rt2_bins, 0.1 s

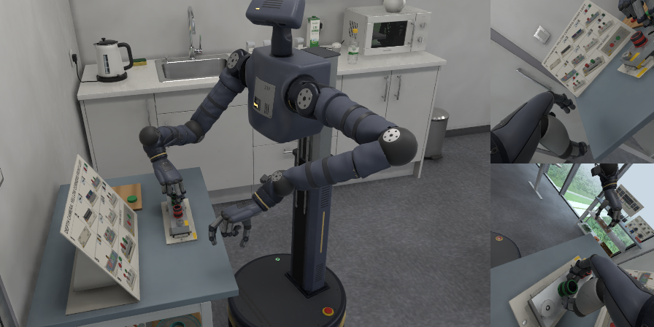R 459 -32 78, 1 -1 -100, -16 99 -1, 32, tips 14 23 125, 24 70 125, 5 70 125, -10 42 57, -22 42 53. L 439 329 122, 34 10 -94, -89 36 -29, 66, tips 15 -6 125, 24 -87 125, 7 -87 125, -10 -40 66, -21 -39 59. Base. Camera 873 1213 897, -43 -77 -48, -87 50 -2

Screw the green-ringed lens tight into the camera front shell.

0 128 128 128 128 127 169 170 128 128 128 128 128 128 128 128 128 128 128 128 128 127 129 128 128 128 128 128 128 80 128 128 128 128 128 128 128 128 128 128 128 128 128 128 128 128 128 128
